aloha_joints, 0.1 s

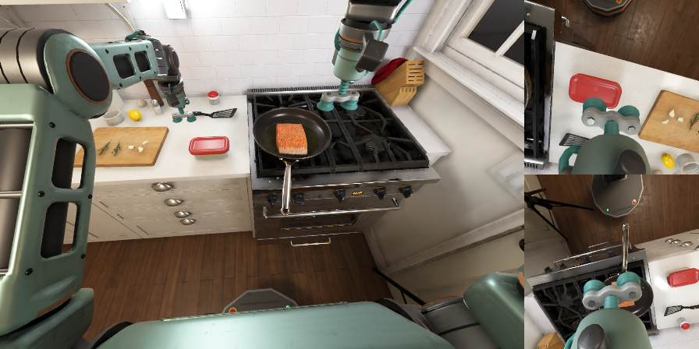R joints 161 17 45 100 66 -63 -22, 451 -179 1336, 0 0 -100, 0 100 0, 40. L joints 125 -2 1 59 0 -67 3, 696 221 1145, -1 0 -100, 0 100 0, 40. Torso joints 759. Camera 124 -6 1553, 61 -5 -79, -7 -100 0
[2.187, -0.034, 0.022, 1.026, -0.004, -1.169, 0.045, 1.00, 2.818, 0.298, 0.784, 1.743, 1.159, -1.092, -0.386, 1.00, 0.759]

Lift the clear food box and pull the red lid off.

[2.033, -0.050, 0.026, 0.844, 0.002, -1.189, 0.054, 1.00, 2.819, 0.297, 0.783, 1.742, 1.160, -1.094, -0.386, 1.00, 0.759]
